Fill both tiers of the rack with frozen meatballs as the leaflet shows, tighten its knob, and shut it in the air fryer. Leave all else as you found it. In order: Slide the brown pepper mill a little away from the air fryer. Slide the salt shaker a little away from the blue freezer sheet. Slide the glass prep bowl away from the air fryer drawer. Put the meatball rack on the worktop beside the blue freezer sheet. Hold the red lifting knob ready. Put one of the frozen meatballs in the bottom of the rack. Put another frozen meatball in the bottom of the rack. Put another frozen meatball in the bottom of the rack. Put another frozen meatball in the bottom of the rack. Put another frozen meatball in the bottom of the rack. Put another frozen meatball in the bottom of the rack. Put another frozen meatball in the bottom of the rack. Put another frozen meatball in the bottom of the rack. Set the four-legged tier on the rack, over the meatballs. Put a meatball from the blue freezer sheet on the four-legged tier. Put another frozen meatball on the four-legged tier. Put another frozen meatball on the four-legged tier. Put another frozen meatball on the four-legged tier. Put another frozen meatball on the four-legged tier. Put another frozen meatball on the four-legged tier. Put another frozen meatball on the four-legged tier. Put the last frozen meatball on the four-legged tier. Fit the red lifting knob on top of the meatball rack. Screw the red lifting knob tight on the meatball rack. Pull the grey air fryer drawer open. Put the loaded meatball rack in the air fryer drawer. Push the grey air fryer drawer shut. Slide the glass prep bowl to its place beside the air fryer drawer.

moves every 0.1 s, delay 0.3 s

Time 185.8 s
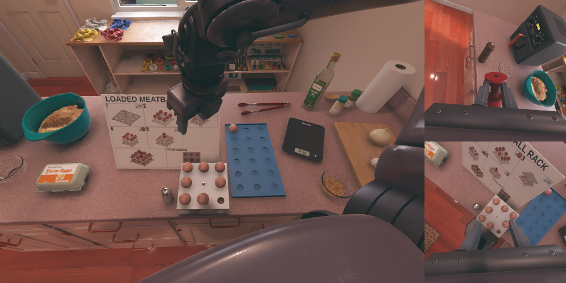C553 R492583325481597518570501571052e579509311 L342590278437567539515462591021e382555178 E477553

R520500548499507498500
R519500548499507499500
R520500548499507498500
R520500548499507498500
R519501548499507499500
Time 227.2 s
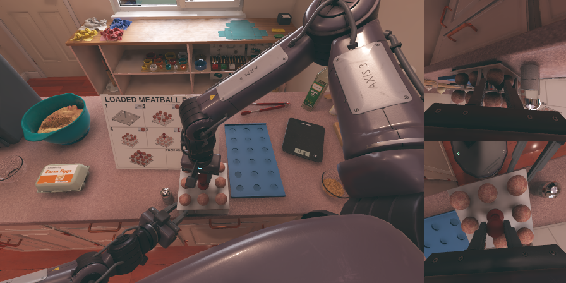C553 R495648319500600500403500524032e553533328 L476663299546558567418500557034e384584228 E477553

R500499499500552500500
R500499499501552500500
R500499499501552500500
R501499499500552500500e504509501
R501499499501552500500
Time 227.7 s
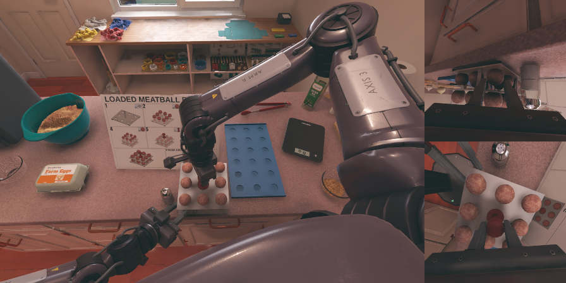C553 R494648318500600500467500594032e557540329 L476663299546558567418500557034e383583228 E477553

R501499499501552500500
R501499499500552500500
R500499499500552500500
R500499499500552500500e500508500
R500499499500552500500
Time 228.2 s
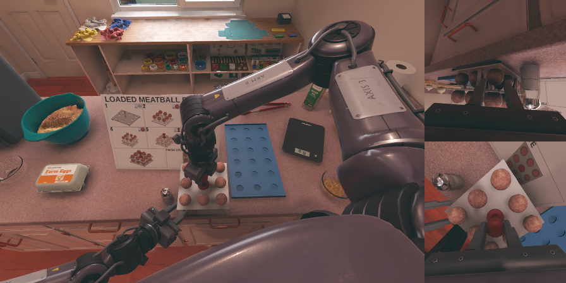C553 R495648319500600500561500579032e560546329 L477663299547558567418500557034e384583228 E477553

R500499499500552500500
R500499499500552500500
R500499499500552500500e497498500 Le500500500
R500499499500552500500e496494501 Le500500500
R500499499500552500500
